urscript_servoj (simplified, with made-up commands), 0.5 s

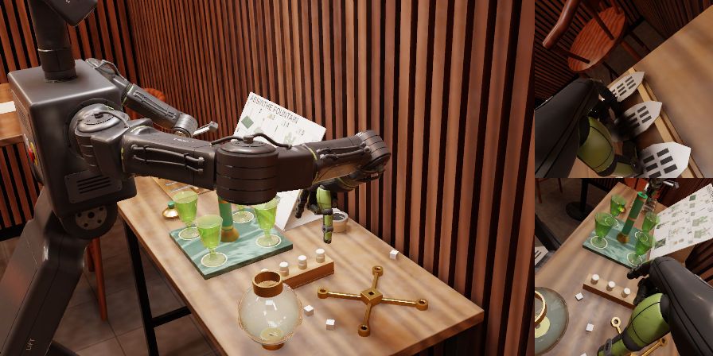R joints 98 69 -110 87 134 -79 -73, 395 -333 220, -26 2 -97, 5 100 0, 72, tips 15 -12 123, 15 106 123, 6 43 74, -10 40 66, -21 40 59. L joints 69 62 -108 86 48 -75 133, 424 498 18, -1 0 -100, -1 -100 1, 28, tips 16 -17 106, 16 -77 108, 6 -43 74, -10 -40 66, -21 -39 59. Torso joints 441. Base. Camera -186 -1270 858, 42 80 -43, 87 -49 -7
right: servoj([1.7048, 1.1959, -1.9233, 1.5140, 2.3398, -1.3807, -1.2809])
right: rq_move(65)
right: set_thumb([0.015, -0.012, 0.123])
right: set_index([0.015, 0.106, 0.123])
right: set_middle([0.006, 0.043, 0.074])
right: set_ring([-0.010, 0.040, 0.066])
right: set_little([-0.021, 0.040, 0.059])
left: servoj([1.2057, 1.0744, -1.8891, 1.4952, 0.8393, -1.3133, 2.3229])
left: rq_move(180)
left: set_thumb([0.016, -0.017, 0.106])
left: set_index([0.016, -0.077, 0.108])
left: set_middle([0.006, -0.043, 0.074])
left: set_ring([-0.010, -0.040, 0.066])
left: set_little([-0.021, -0.039, 0.059])
set_torso([0.441])
set_base([0.000, 0.000, 0.0000])

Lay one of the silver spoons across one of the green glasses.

right: set_thumb([0.015, -0.011, 0.123])
right: set_index([0.016, 0.105, 0.124])
right: set_middle([0.006, 0.043, 0.075])
left: servoj([1.2054, 1.0733, -1.8890, 1.4939, 0.8386, -1.3133, 2.3235])
left: rq_move(202)
left: set_thumb([0.016, -0.022, 0.106])
left: set_index([0.017, -0.070, 0.108])
left: set_middle([0.006, -0.044, 0.074])
